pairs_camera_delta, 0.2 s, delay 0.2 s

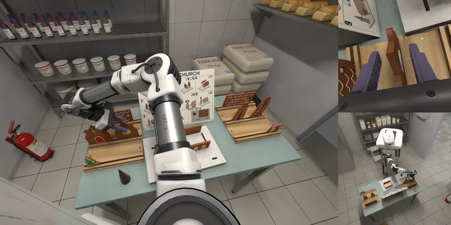R -212 63 651, 63 44 65, 19 72 -67, 42. Base. Head 19 47. Camera 638, 0 -68 -73

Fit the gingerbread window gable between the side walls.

position x=+10 y=+7 z=+10 | base forward=+0 left=+0 turn_left=+0.0
